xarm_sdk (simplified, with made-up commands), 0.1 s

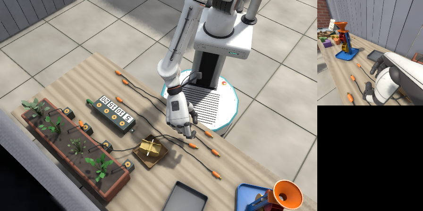R 661 -5 128, -3 53 -85, 100 6 1, 17, tips 24 40 155, 25 93 157, 9 62 105, -14 57 94, -30 56 85. Base. Camera 1199 -40 1086, -53 -13 -83, -27 96 1
arm.set_servo_cartesian([661.1, -4.9, 127.8, 179.6, -31.8, 93.9])
arm.set_gripper_position(104)
arm.move_thumb(24.2, 39.6, 154.6)
arm.move_index(24.6, 93.2, 156.9)
arm.move_middle(9.2, 62.0, 105.0)
arm.move_ring(-13.6, 57.1, 94.0)
arm.move_little(-29.8, 55.9, 84.9)
base.move(0.0, 0.0, 0.0)

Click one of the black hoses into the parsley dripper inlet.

arm.set_servo_cartesian([660.5, 4.1, 105.0, 179.5, -31.9, 94.5])
arm.set_gripper_position(100)
arm.move_thumb(24.2, 40.2, 155.1)
arm.move_index(24.6, 93.1, 156.8)
arm.move_middle(8.8, 61.7, 105.0)
arm.move_ring(-13.7, 57.1, 93.9)
arm.move_little(-29.5, 55.9, 85.1)
base.move(0.0, -0.1, 0.0)
